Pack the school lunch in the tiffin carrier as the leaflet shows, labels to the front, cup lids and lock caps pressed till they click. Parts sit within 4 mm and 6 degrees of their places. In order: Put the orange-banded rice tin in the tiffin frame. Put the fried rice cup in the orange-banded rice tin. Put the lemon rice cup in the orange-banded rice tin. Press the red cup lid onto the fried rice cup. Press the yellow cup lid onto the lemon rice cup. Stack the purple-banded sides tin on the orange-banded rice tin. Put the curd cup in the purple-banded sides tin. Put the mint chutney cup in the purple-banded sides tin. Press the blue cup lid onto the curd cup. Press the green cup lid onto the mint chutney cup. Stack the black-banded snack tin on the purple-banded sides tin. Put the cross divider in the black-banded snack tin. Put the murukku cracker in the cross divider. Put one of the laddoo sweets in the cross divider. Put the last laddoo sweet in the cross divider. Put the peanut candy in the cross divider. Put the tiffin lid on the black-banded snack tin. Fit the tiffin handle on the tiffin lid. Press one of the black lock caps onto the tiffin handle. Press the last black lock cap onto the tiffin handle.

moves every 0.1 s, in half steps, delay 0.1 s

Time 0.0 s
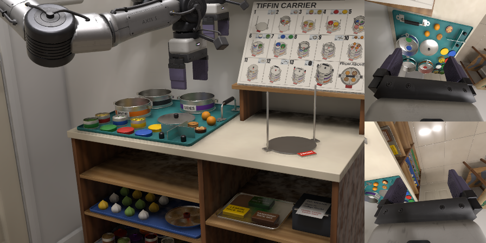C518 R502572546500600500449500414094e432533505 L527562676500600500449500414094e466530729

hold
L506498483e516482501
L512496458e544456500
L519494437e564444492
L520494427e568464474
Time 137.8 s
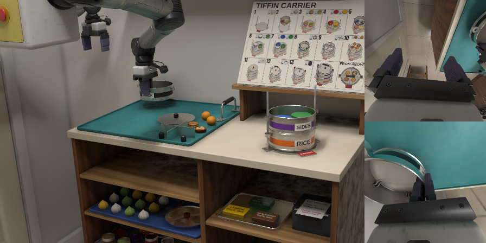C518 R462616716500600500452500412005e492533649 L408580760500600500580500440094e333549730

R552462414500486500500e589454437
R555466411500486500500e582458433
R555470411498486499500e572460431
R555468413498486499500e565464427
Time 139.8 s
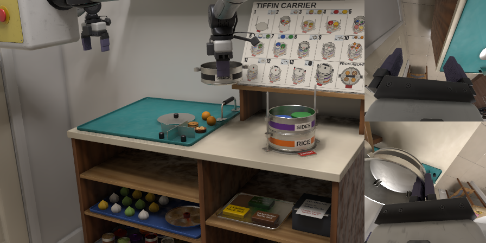C518 R533585627500600500504500400005e528508551 L408580760500600500580500440094e333549730

R581478434500486500500
R581480434501486498500
R581480434501486498500
R582478433498486499500
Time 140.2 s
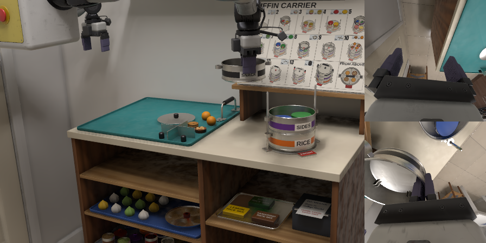C518 R553580610500600500516500401005e524509539 L408580760500600500580500440094e333549730

R581478434500486500500
R580478436501486498500
R581482434501486498500e493496483
R577492435500484500500e498496493
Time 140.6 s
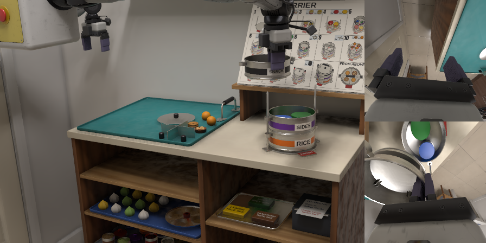C518 R571576595500600500527500404005e521510534 L408580760500600500580500440094e333549730

R572508442500484500500e503498503
R554538459e508504513
R534560475499496497500e512506521
R515560488e510506520
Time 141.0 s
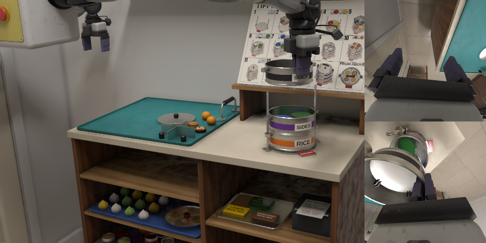C518 R581583588500600500533500406005e523510536 L408580760500600500580500440094e333549730

R503546497
R500526500
R500512500
hold
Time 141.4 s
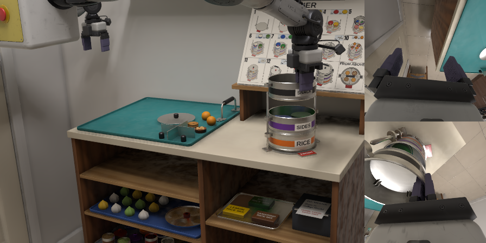C518 R581590587501600500533499406005e524511539 L408580760500600500580500440094e333549730

R499500502
R499500502502500501500
hold
hold
R503506499501502498500
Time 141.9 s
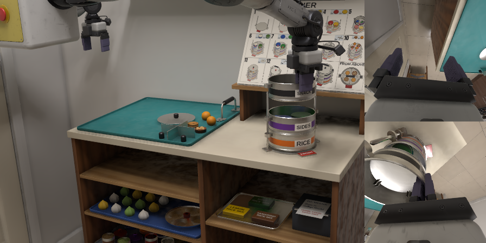C518 R581590587500600500533500406005e524511539 L408580760500600500580500440094e333549730

R503514499502502494500
R500516500
R500516500
R502520501
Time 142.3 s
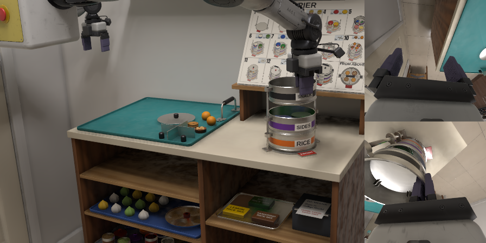C518 R581594587503600501532500405005e524512539 L408580760500600500580500440094e333549730

R500524500
R500528500
R500528500
R500524500
